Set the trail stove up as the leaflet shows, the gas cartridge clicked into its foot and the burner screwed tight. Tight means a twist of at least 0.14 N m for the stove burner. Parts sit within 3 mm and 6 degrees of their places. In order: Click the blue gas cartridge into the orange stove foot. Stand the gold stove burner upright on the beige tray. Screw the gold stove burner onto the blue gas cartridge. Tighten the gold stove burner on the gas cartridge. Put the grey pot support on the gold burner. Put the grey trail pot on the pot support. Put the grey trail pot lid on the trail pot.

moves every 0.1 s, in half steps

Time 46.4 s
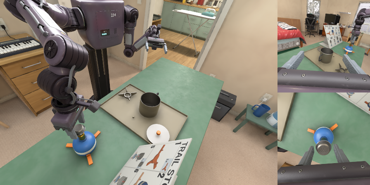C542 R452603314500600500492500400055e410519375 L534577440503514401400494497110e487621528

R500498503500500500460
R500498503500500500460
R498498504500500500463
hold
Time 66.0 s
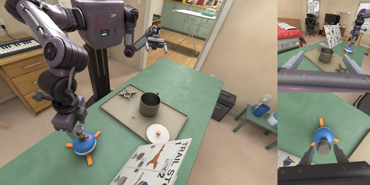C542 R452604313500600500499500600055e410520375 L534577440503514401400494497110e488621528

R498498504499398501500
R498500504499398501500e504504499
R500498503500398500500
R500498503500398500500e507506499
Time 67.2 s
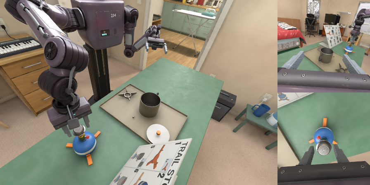C542 R452604313500600500428500430055e410520375 L534577440503514401400494497110e488621528

R500496503500396500500e506506497
R498498504500398500500
R498498504500406500500e504504499
R498498504500440500500
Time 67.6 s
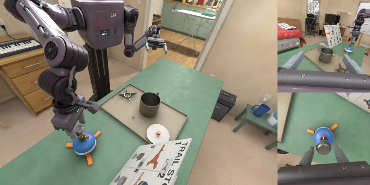C542 R452604313500600500488500401055e409520375 L534577440503514401400494497110e487621528

hold
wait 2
R500498503500500500460
R500498503500500500460
R500498503500500500460
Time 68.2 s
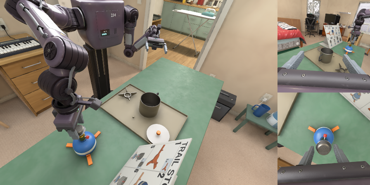C542 R452604313500600500506500400055e410520374 L534577440503514401400494497110e487621528

hold
R500498503500500500460
R500498503500500500465
R500498503500508500500
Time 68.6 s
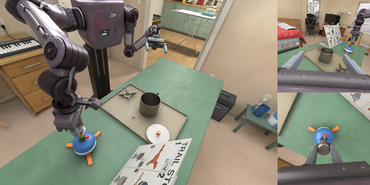C542 R452604313500600500506500400034e410520374 L534577440503514401400494497110e487621528

R500500503500546500500
R500500503499586501500
R500500503499604501500
R500500503499608499500
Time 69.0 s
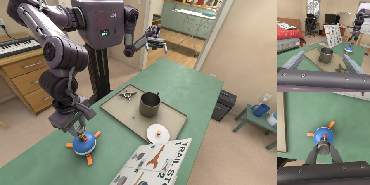C542 R453604313499600500463500407034e410523373 L534577440503514401400494497110e487621528

R500500503499608499500
R500500503499608499500
R500500503500608500500e507508499
R500500503500608500500
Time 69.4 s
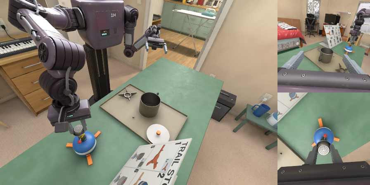C542 R452604313500600500407500464034e409526373 L534577440503514401400494497110e488621528

R500500503500608500500e508500500
R500500503500608500500
R500500503500606500500e508502500
R500500503500608500500
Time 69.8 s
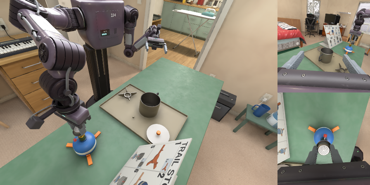C542 R452604313500600500415500553034e409526373 L534577440503514401400494497110e488621528

R500500503499608501500e506504500
R500502503500608500500e507496502
R500502503500608500500
R501504501500606500500e506506500
